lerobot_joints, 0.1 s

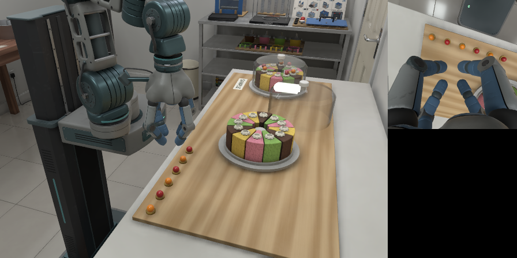R joints 66 -45 -17 124 0 73 -83, 354 -239 188, 0 0 -100, 47 88 0, 34, tips 0 -26 158, 27 0 158, 0 26 158, -26 0 158. Torso joints 586. Base. Camera 622 -848 574, -29 82 -49, 94 33 0
{"j1.pos": 65.7, "j2.pos": -44.6, "j3.pos": -17.4, "j4.pos": 124.4, "j5.pos": 0.1, "j6.pos": 72.8, "j7.pos": -83.1, "grip.pos": 21, "thumb_x.pos": 0.0, "thumb_y.pos": -26.4, "thumb_z.pos": 157.6, "index_x.pos": 26.5, "index_y.pos": 0.0, "index_z.pos": 157.8, "middle_x.pos": 0.0, "middle_y.pos": 26.2, "middle_z.pos": 158.0, "ring_x.pos": -26.4, "ring_y.pos": 0.0, "ring_z.pos": 157.5, "t1.pos": 585.9, "forward.pos": 0.0, "left.pos": 0.0, "turn_left.pos": 0.0}

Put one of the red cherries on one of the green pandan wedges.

{"j1.pos": 68.2, "j2.pos": -43.5, "j3.pos": -18.0, "j4.pos": 125.1, "j5.pos": -0.2, "j6.pos": 72.8, "j7.pos": -84.0, "grip.pos": 21, "thumb_x.pos": 0.0, "thumb_y.pos": -26.2, "thumb_z.pos": 157.7, "index_x.pos": 26.4, "index_y.pos": 0.0, "index_z.pos": 157.8, "middle_x.pos": 0.0, "middle_y.pos": 26.3, "middle_z.pos": 157.3, "ring_x.pos": -25.8, "ring_y.pos": 0.0, "ring_z.pos": 156.8, "t1.pos": 585.9, "forward.pos": 0.0, "left.pos": 0.0, "turn_left.pos": 0.0}
